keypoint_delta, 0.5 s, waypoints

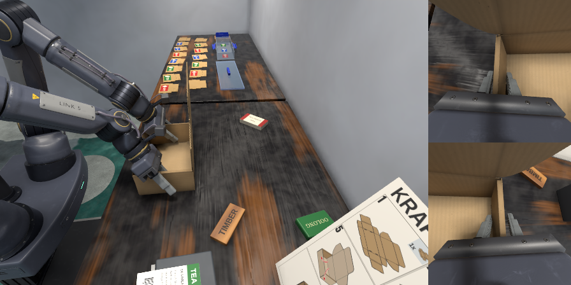R -132 494 440, 56 81 -18, 11 -29 -95, 35. L -158 494 685, 52 82 24, 7 24 -97, 29. Base. Camera 1307, -1 61 79, 100 2 0

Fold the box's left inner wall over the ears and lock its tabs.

R499517500502498489500498499 L499521497501495524501495505 B500500500
